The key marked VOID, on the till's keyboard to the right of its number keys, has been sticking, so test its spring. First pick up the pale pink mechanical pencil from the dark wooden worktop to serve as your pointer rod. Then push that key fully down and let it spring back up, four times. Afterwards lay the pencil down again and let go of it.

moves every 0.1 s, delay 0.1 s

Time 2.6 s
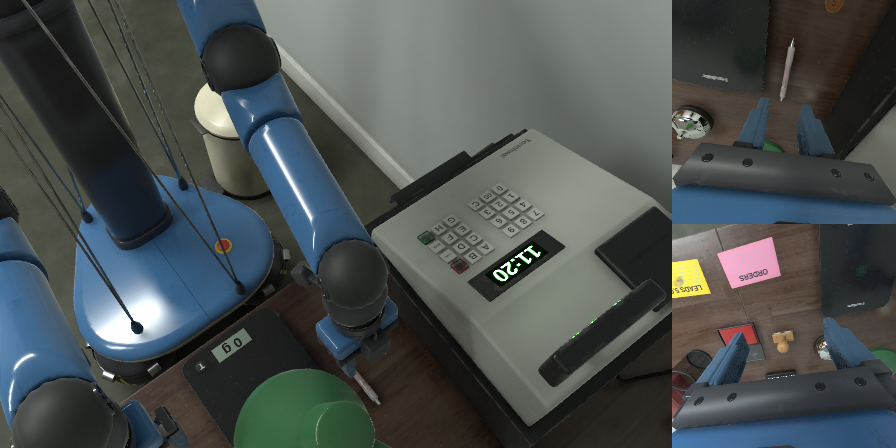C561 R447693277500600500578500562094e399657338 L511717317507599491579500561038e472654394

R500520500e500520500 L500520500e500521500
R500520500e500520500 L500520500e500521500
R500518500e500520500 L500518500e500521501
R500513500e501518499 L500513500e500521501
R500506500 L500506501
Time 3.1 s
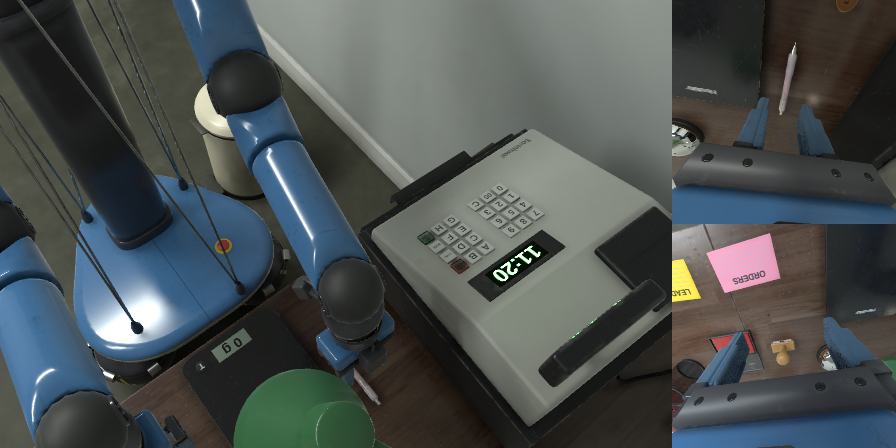C561 R447705278500600500578500562094e399669338 L511728317507599491579500561038e471666394

hold
hold
hold
hold
L500507500500499500496
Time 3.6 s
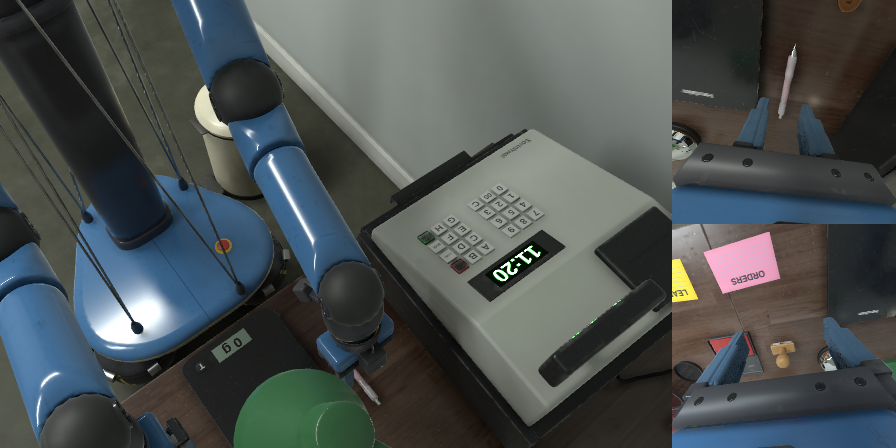C561 R447706278500600500578500562094e400671337 L511730317507599491579500561038e472669394

L500514499500499500490
L501518499
L501519500499500500487
L501517500
L500514500
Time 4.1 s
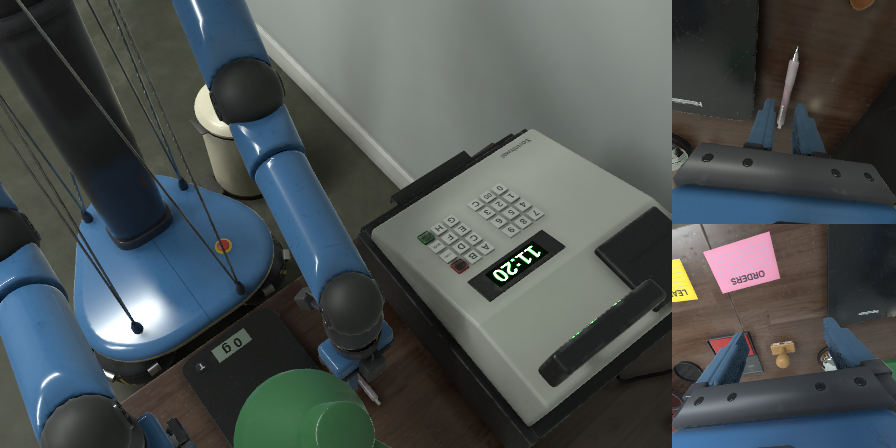C561 R447706277500600500578500562094e400671337 L511737317507599490578500562025e472667393

L500509500
L500506501
L500502500
hold
hold
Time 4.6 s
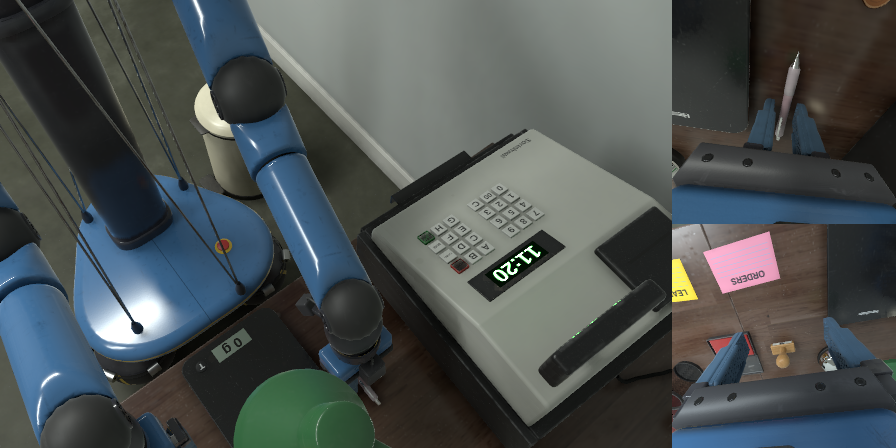C561 R447706277500600500578500562094e400671337 L512742317507599490578501562025e473665392

L500499500500500499475
hold
hold
hold
hold
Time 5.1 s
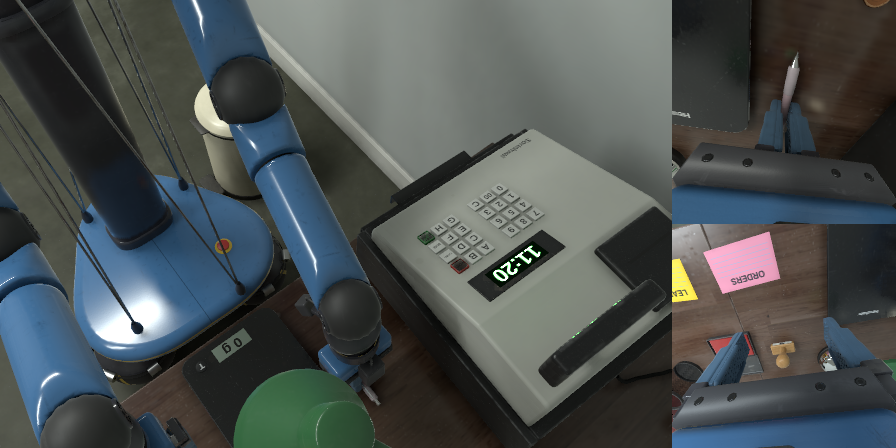C561 R447706277500600500578500562094e400671337 L512742317508599490578500562010e472666393

hold
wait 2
L500486500
L500472500499498498500
L501463500496495494500
L503459501494492490500
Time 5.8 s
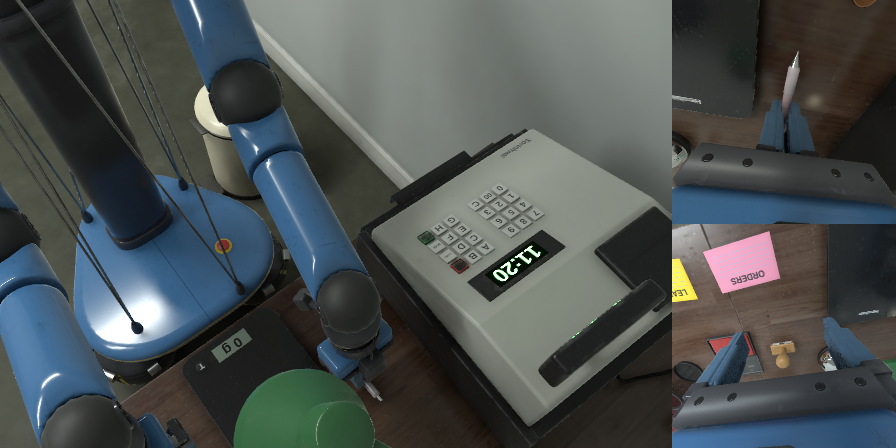C561 R447706277500600500578500562094e400671337 L512734316511599488577499564009e471669394

L505459502493490488500
L506460502492490487500
L507462503492490486500
L508463504492489486500
L509464506491489486500
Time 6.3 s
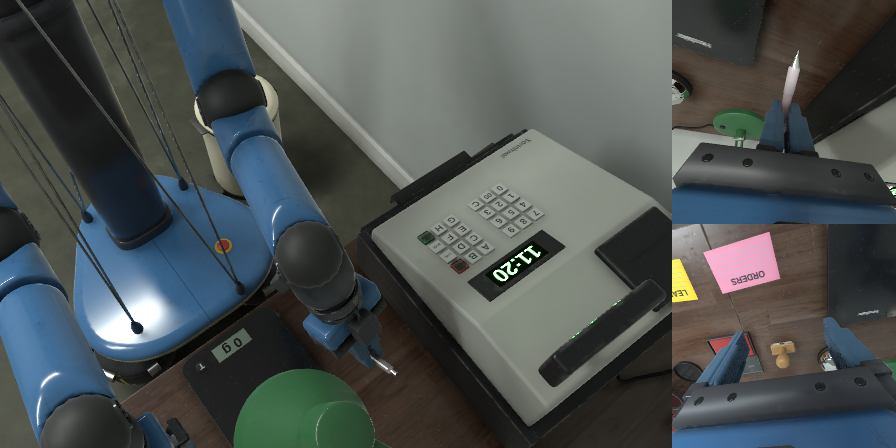C561 R447706277500600500578500562094e400671337 L515712318536591478563493577009e464680401

L510466508492489486500
L511468510492489486500
L512469510492490486500
L513472512492490486500
L514474514491489486500
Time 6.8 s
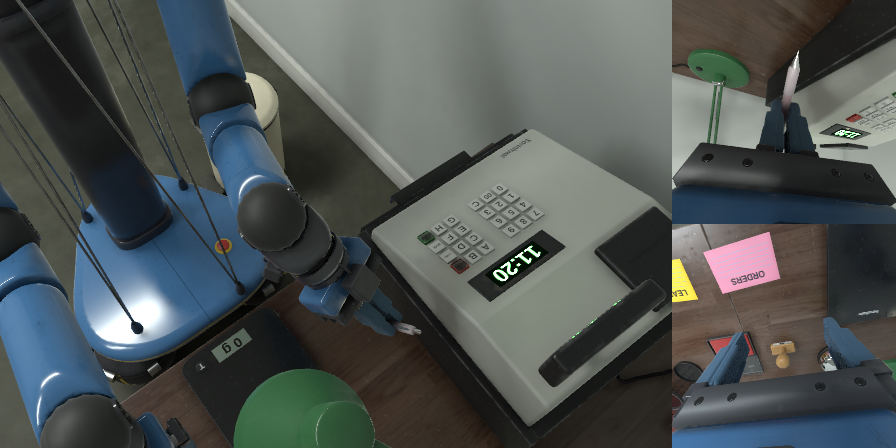C561 R447706277500600500578500562094e400671337 L521694322563574475544493589009e460685404

L515476515491489487500
L516478516492490487500
L516480518492490486500
L517483519492489486500
L517485519492489486500
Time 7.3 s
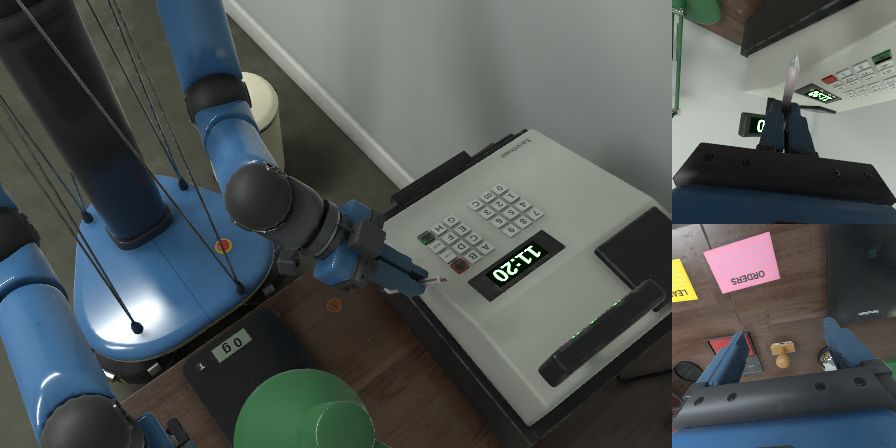C561 R447706277500600500578500562094e400671337 L529682331584551479524500597009e457690409

L517487520492490486500
L517490520491490486500
L517492520491490486500
L516495519492490487500
L515497518492489487500
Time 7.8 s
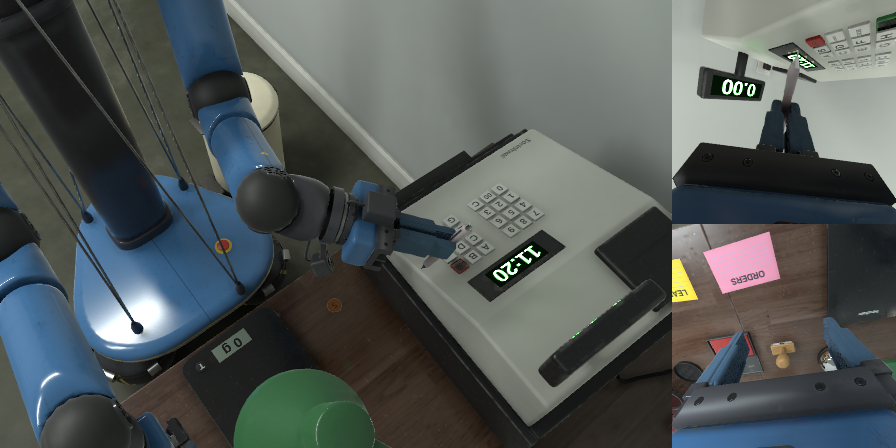C561 R447706277500600500578500562094e400671337 L539676342596525491506512599009e456694415

L514500516492489486500
L513503514492490487500
L511507511494493490500
L509511507496496494500
L506509504
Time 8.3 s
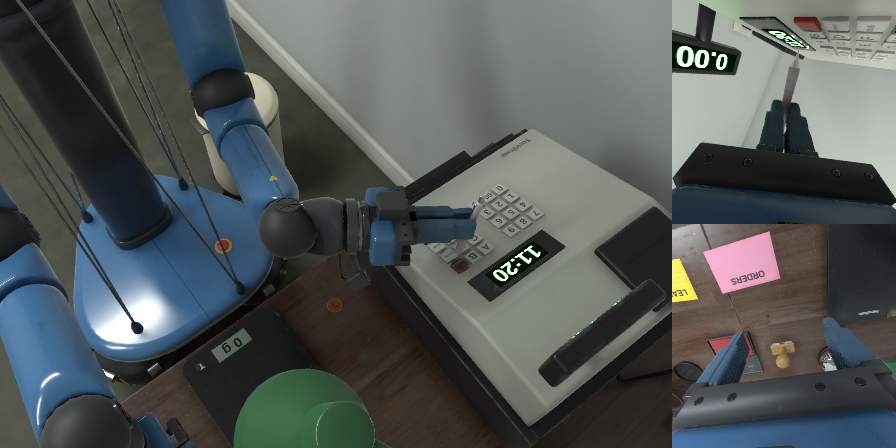C561 R447706277500600500578500562094e400671337 L546678350600503506493525596009e457695417

L502503502500499500500
hold
L499499499500500500500
hold
L500500500
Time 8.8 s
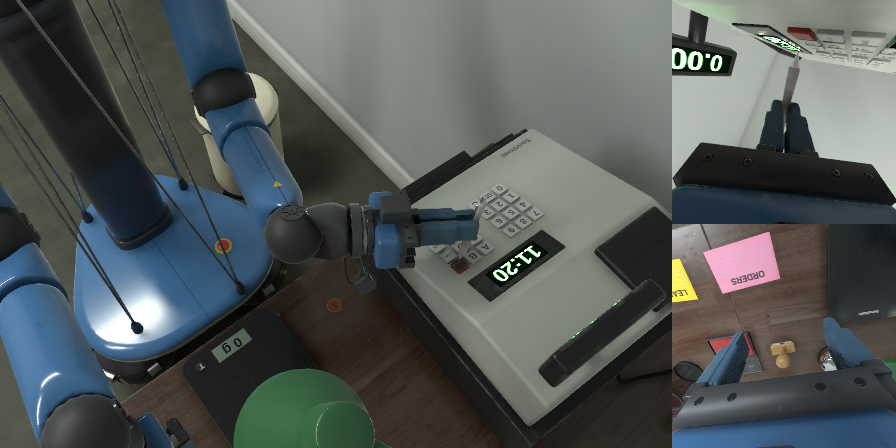C561 R447706277500600500578500562094e400671337 L547679350600502507492526596009e458695418

L501502501
L502505500
L501505500
L501504499
L501506499
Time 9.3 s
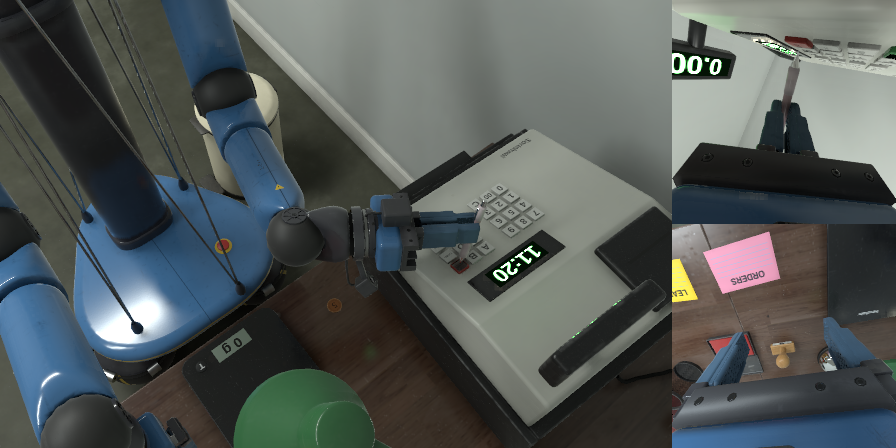C561 R447706277500600500578500562094e400671337 L548681350600502507492526596009e458696418

L501506499
L501504499
L501504499
hold
hold
L500499501
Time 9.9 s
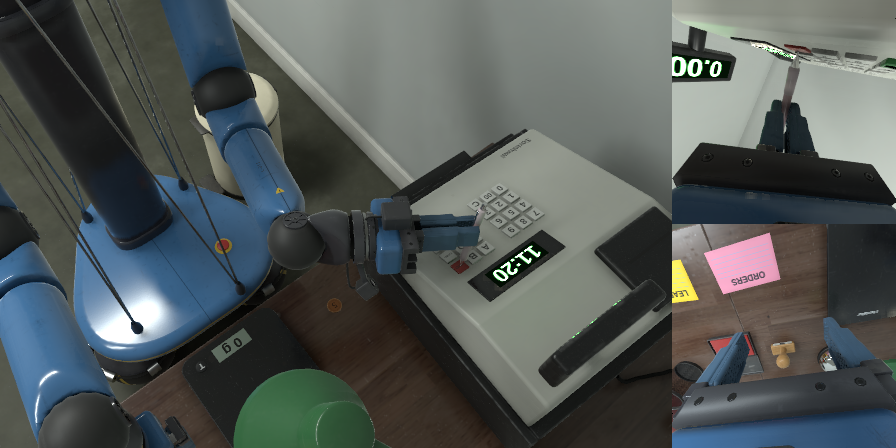C561 R447706278500600500578500562094e400671337 L548682350600501507492527596009e458695417

L499494502
L499493502
hold
L499500500
L500504499
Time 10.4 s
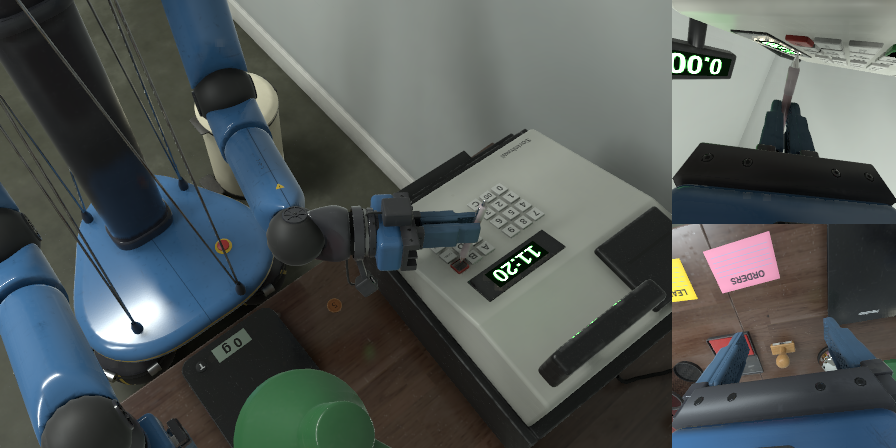C561 R447706277500600500578500562094e400671337 L548681350600502507492526596009e458696418

L501506499
L502507499
hold
L501503500
L500499501
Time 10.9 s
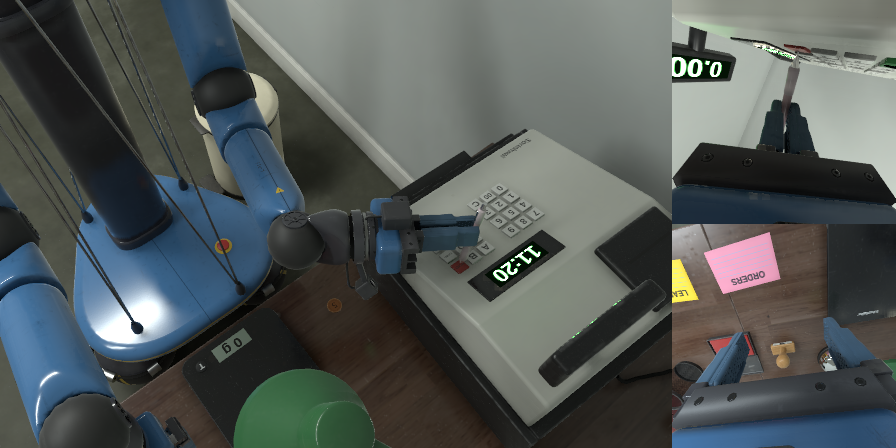C561 R447706278500600500578500562094e400671337 L548683350600501507493527596009e458695417

L499494502
L499493502
hold
R499499501 L500500500
L501504499
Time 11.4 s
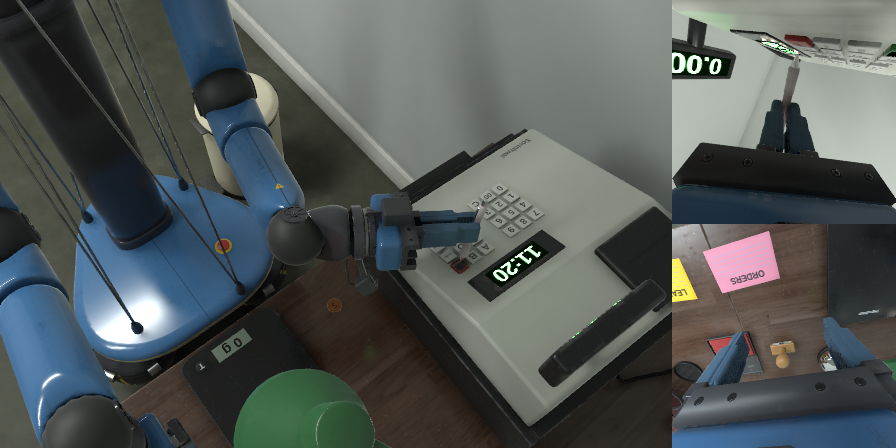C561 R447706277500600500578500562094e400671337 L548681350600502507492526596009e458696418

L501506498
L501507498
hold
hold
L500499501
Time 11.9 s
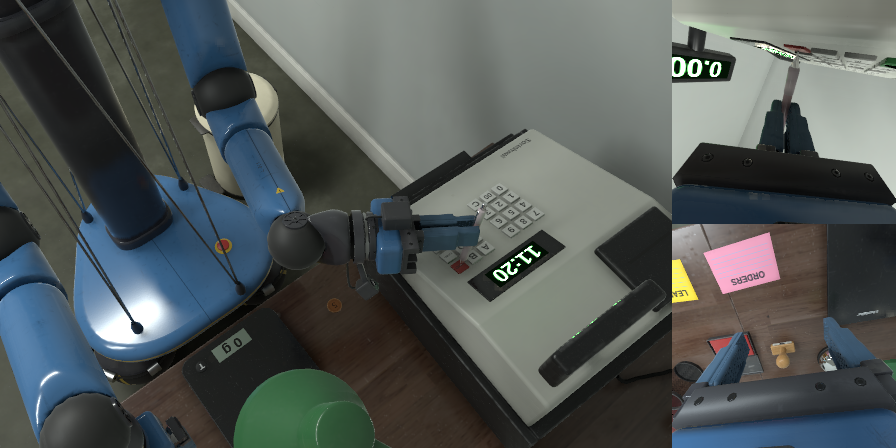C561 R447706278500600500578500562094e400671337 L548682350600501508492527596009e458695417

L499494502
L499493502
hold
L500500500
L500504499
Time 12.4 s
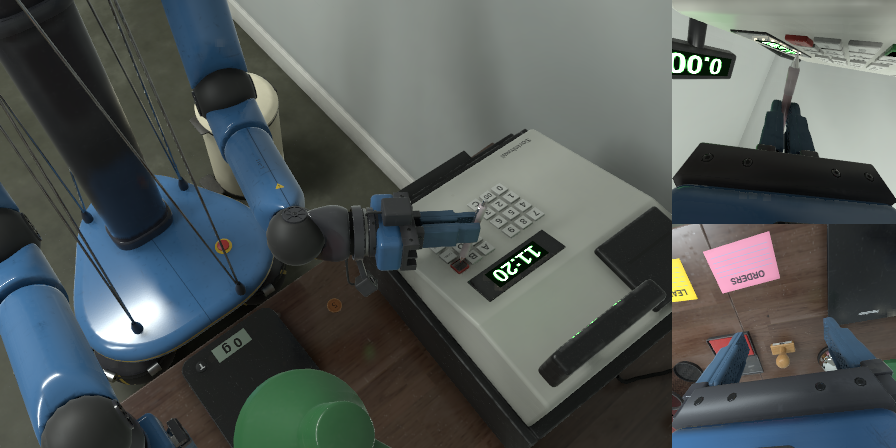C561 R447706277500600500578500562094e400671337 L548681350600502507492526596009e458696418

L501507498
L501507498
hold
R500500500
hold
